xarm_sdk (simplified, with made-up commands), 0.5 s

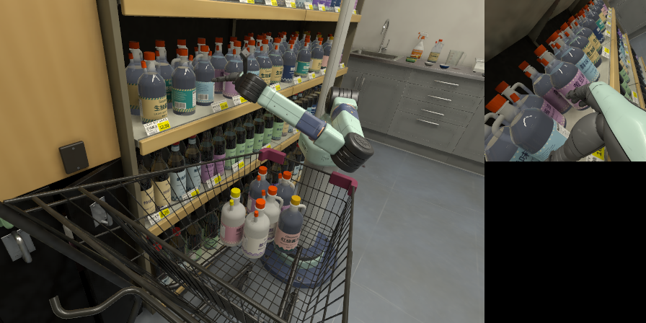R 47 -507 1050, -63 -75 -21, -77 64 1, 96, tips 15 -12 123, 21 106 124, 4 107 126, -13 107 122, -28 104 102. Camera 1114 -529 1311, -85 10 -51, 6 99 9
arm.set_servo_cartesian([46.7, -507.3, 1049.9, 178.5, -77.9, -128.4])
arm.set_gripper_position(850)
arm.move_thumb(15.2, -11.8, 123.2)
arm.move_index(21.0, 105.7, 124.2)
arm.move_middle(4.4, 106.6, 125.6)
arm.move_ring(-12.6, 106.9, 121.8)
arm.move_little(-28.4, 104.2, 102.1)

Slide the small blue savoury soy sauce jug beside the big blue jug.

arm.set_servo_cartesian([29.9, -525.0, 1044.2, 179.6, -77.8, -129.5])
arm.move_thumb(15.3, -12.0, 123.3)
arm.move_index(20.6, 105.7, 123.8)
arm.move_middle(4.4, 106.5, 125.6)
arm.move_ring(-12.6, 106.8, 121.9)
arm.move_little(-27.9, 104.8, 101.7)
